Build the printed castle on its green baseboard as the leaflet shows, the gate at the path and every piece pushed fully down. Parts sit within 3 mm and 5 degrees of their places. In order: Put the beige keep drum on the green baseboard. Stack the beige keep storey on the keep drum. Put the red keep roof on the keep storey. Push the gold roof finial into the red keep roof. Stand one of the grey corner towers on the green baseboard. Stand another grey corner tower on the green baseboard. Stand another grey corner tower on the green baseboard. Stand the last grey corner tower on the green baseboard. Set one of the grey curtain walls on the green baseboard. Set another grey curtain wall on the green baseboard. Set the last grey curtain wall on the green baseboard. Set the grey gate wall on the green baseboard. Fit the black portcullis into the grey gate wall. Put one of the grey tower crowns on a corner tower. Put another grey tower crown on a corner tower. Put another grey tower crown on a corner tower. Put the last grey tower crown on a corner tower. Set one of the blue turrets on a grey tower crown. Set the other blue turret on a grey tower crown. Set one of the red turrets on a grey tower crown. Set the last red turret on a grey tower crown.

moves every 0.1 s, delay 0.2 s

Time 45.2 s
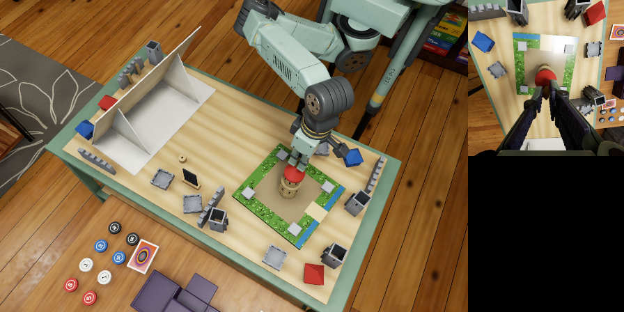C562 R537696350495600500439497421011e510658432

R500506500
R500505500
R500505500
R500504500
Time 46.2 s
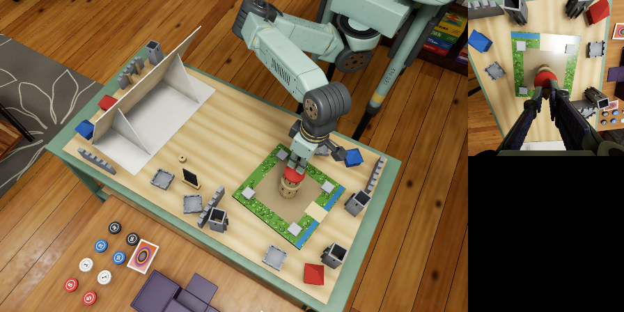C562 R537699350495600500439497421011e509660432

R500500500500500500517
hold
hold
hold
hold
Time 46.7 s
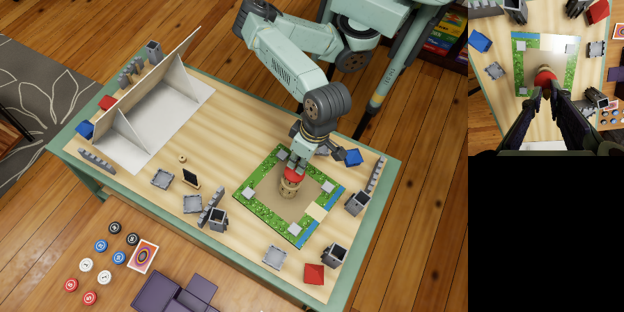C562 R537699350495600500439497421023e509659432

hold
hold
hold
R500495500
R500487500
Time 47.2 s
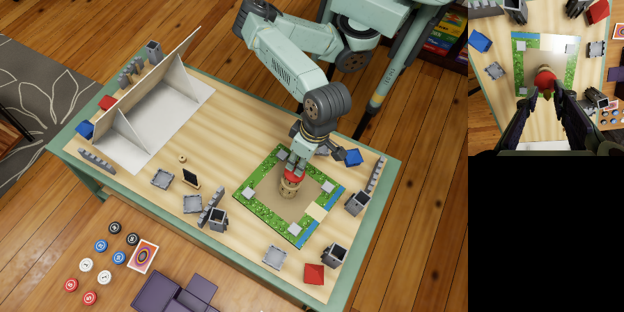C562 R537699350495600500439497421029e509659432

R500475499500501501500
R501466497500502500500
R505465491500508500500e513486486
R510472482499515500500e512494476
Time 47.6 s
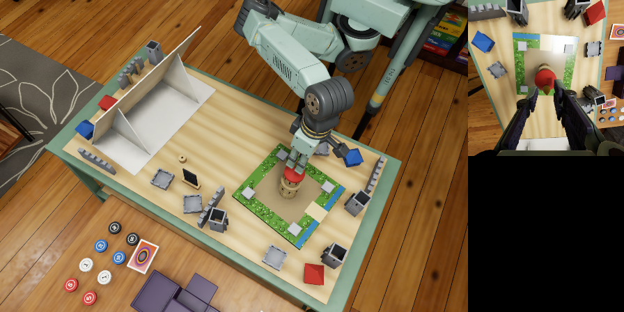C562 R537691350494600500438496421029e512655431

R514486474499521499500e513496471
R516501469499526499526e514497471
R517516467499529500500e510509468
R518528465498530499500e508514468
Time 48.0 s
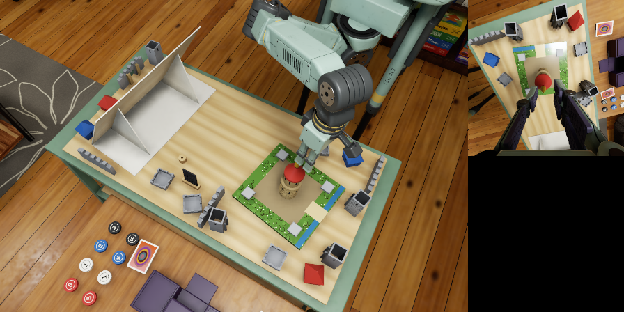C562 R542682341496600500420497440029e518653419

R519535462498532499500e510512470
R519534463499532499500
R520535462498533499500
R519535462498532499500
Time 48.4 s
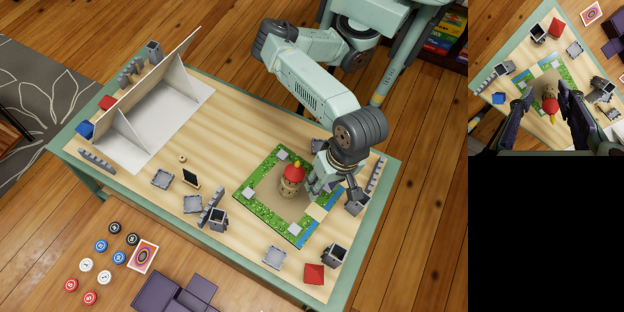C562 R550694325497600501402497483052e523658405

R519535463499532499500
R519534464499531499500
R516532470498526499500
R512529477498520500500
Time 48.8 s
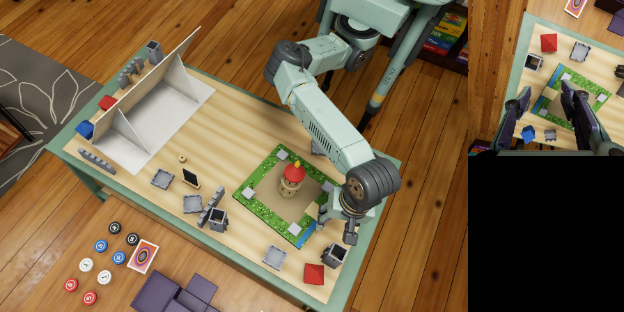C562 R558709309499600501405499531055e531664391

R506522487499511500500
R503514494499505500500
R500507498
R500504499
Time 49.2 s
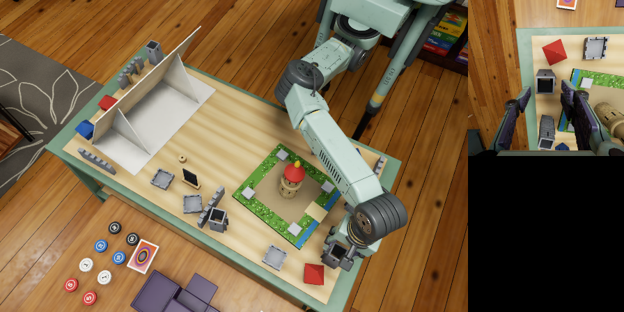C562 R563720300500600501416499554055e535668386

hold
hold
hold
hold
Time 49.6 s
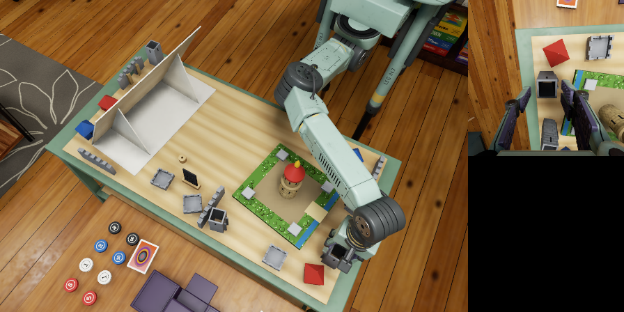C562 R563721300500600500416500554055e535669386

hold
R499503501501499500500
R499507502501498499500
R500512502
R500516501
R500514500
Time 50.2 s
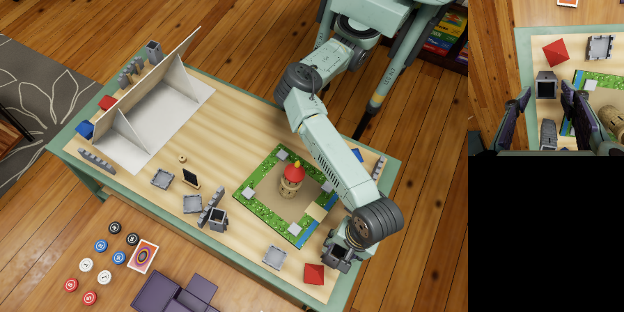C562 R563723301500600500415500553055e533670386

R500509500
R500504500
hold
hold
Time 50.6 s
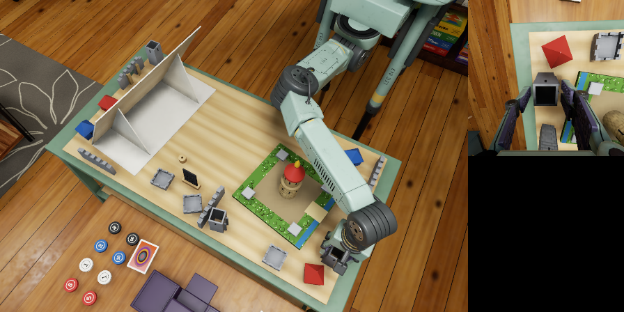C562 R563729301500600501415500553055e532672386

R501500500500500500474
hold
hold
hold
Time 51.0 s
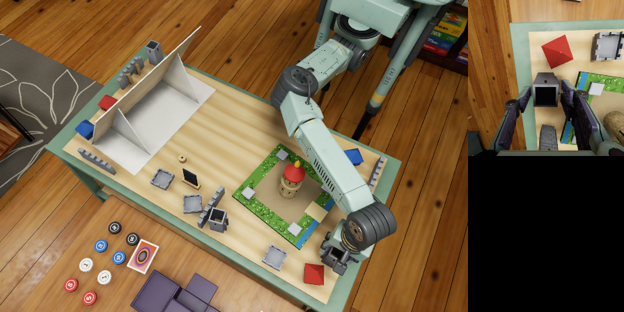C562 R563729301500600501415500553050e533672386

hold
hold
hold
hold
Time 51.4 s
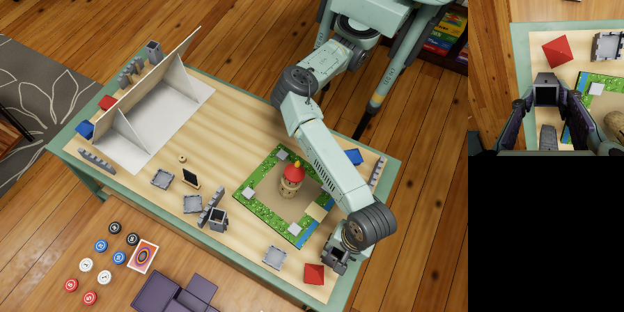C562 R563729301500600501415500553039e533672386

hold
hold
R500495500
R499488501
R497478503
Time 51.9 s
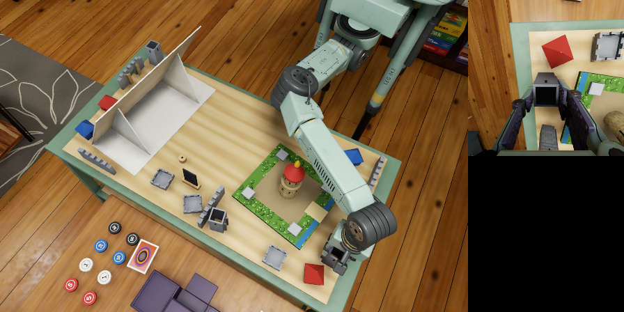C562 R563728301500600501415500553039e533672386

R492472506500501500500
R483473513500503500500
R475477520500505500500
R470480525500506500500e477497524
